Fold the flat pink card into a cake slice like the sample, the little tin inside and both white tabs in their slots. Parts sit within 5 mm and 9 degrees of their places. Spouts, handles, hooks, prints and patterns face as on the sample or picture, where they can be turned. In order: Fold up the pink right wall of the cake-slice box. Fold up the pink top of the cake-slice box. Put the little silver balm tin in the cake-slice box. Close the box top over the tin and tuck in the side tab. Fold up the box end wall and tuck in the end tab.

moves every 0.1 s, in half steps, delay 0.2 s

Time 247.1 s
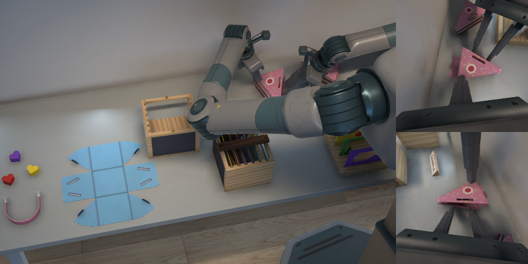C553 R576912606448585510519500598046e694842611 L554906615533593517545500411000e508843522

R497498501
hold
hold
hold
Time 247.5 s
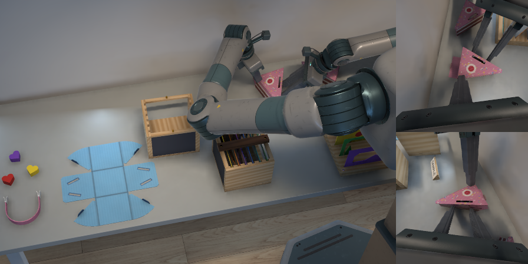C553 R574911607442581511519500598046e696843610 L554906615533593517545500411000e508843522

hold
R500500500
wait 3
L501506498496500507500
R498498499 L499506496494500513500
L497504495489500522500
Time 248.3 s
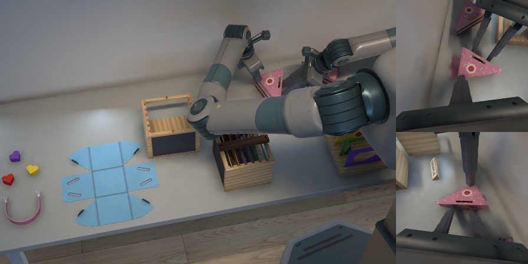C553 R574912607442581511519500598046e696843610 L554906615533593517545500411000e508843522

R496498499 L497504495487500527500
R496498499 L497504495484500529500
R496498499 L499504497486500529500
L499504497487500527500
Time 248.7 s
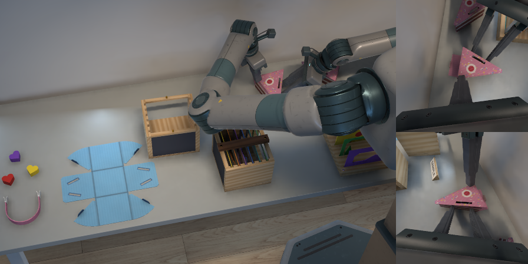C553 R574912607442581511519500598046e696844610 L553906615523597512546500411000e509842526

L499506497487500525500
L499506497487500525500
L499506497486500525500
L501508498488500523500
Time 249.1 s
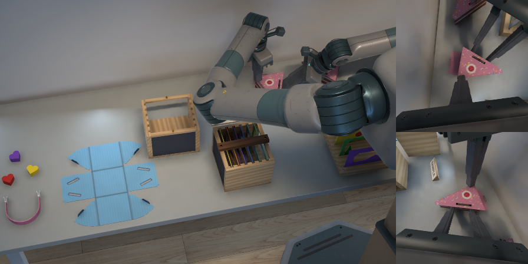C553 R573911607442581511519500598046e695844610 L553906615507600504546500411000e513839534

R503500499 L501508498490500518500
L501508496494500513500
hold
hold
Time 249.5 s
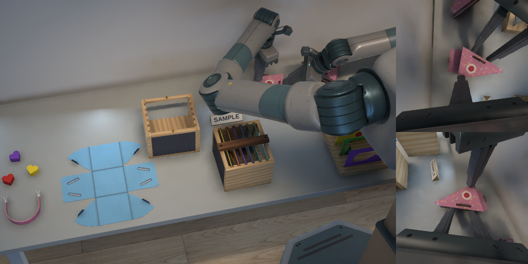C553 R573911607442581511519500598046e695844610 L553906615498600499546500411000e516837539

hold
hold
L501504496501498496500
L503498497505494491500
R506498502 L506488494512488483500e483518463
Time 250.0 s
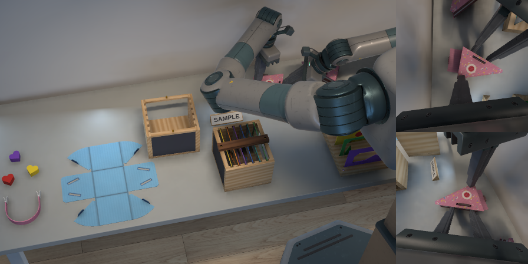C553 R574912607442581511519500598046e696844610 L553906615495600498546501411000e517837540

R511498506 L512478489518482477500
R519498513501498498500 L518470483524478472500
R525498521501496496494 L524470478527474469500
R528498537504492489500 L527480475528474465500
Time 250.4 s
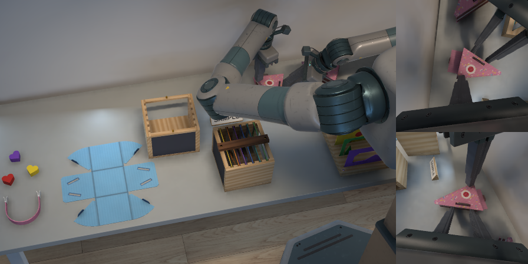C553 R575912608442581511519500598046e697843610 L554903614506600506553502415000e513840533

R529496554506486483488 L531488477528472465500
R526494568509482473500 L533496477529472463500
R524494580511476468487e453420552 L533500477530472466500
R517496577510474463500e436420548 L533502477530474466500
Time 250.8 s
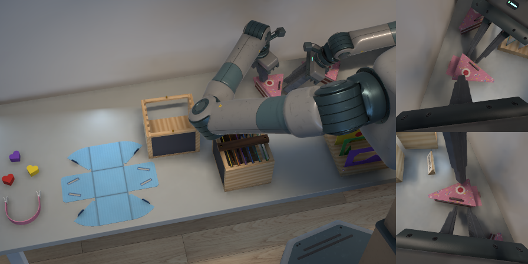C553 R578912614447584510514497599029e698839613 L558901611520596521564504423000e509844522

R507496574511474461491e419424541 L531504477530474466500
R493500559511472461500 L528504480525478468500
R482502549511472461495 L523508482521480475500
R472504539511472459500 L516512489514488484500
